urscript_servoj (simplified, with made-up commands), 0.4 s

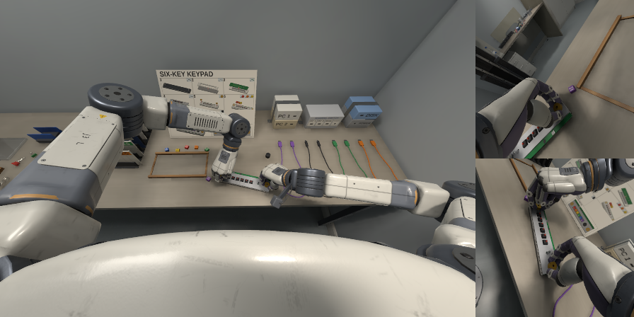R joints 43 57 -84 133 20 -56 50, 365 -119 37, 0 0 -100, 79 61 0, 11, tips 16 35 124, 24 60 125, 6 61 125, -10 43 56, -22 41 51. L joints 82 11 -114 83 111 -91 -140, 413 65 37, 0 0 -100, 88 -48 0, 11, tips 16 -34 124, 25 -62 126, 6 -59 125, -10 -42 56, -22 -41 51. Torso joints 731. Base. Head 0 58. Camera 118 0 628, 53 0 -85, 0 -100 0
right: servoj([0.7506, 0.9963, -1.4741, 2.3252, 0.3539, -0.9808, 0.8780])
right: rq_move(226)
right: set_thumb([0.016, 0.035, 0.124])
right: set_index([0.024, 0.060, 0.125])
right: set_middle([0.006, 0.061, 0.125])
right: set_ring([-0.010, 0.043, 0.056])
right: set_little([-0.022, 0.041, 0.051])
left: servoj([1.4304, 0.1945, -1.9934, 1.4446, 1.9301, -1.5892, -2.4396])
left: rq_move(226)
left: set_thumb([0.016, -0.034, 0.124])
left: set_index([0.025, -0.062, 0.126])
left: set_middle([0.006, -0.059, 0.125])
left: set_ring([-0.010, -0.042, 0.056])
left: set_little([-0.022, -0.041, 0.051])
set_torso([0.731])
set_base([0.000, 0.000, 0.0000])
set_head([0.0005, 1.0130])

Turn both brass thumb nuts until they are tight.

right: servoj([0.7508, 0.9967, -1.4745, 2.3193, 0.3564, -0.9709, 0.8729])
right: rq_move(201)
right: set_thumb([0.016, 0.031, 0.124])
right: set_index([0.024, 0.064, 0.125])
right: set_middle([0.006, 0.065, 0.125])
right: set_ring([-0.011, 0.043, 0.056])
right: set_little([-0.021, 0.041, 0.051])
left: servoj([1.4302, 0.1967, -1.9927, 1.4418, 1.9294, -1.5915, -2.4429])
left: rq_move(200)
left: set_thumb([0.016, -0.030, 0.124])
left: set_index([0.024, -0.066, 0.126])
left: set_middle([0.006, -0.063, 0.125])
left: set_little([-0.021, -0.040, 0.052])
set_base([0.000, 0.000, -0.0002])
set_head([0.0022, 1.0129])
